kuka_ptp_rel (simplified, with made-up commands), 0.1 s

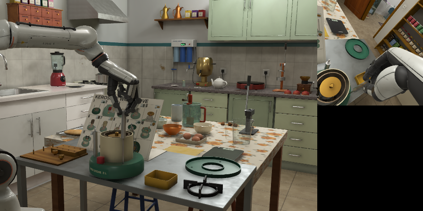R joints 37 -17 108 -47 73 29, 381 -336 270, 1 -1 -100, 19 -98 1, 5, tips 21 52 176, 34 78 178, 8 80 177, -15 61 80, -31 59 73. Torso joints 359. Base. Camera -844 -562 483, 99 8 -15, 8 -100 1

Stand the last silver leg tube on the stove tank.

PTP_REL {A1 -0.02, A2 0.00, A3 0.21, A4 0.01, A5 -0.21, A6 0.20}
GRIP(0.0)
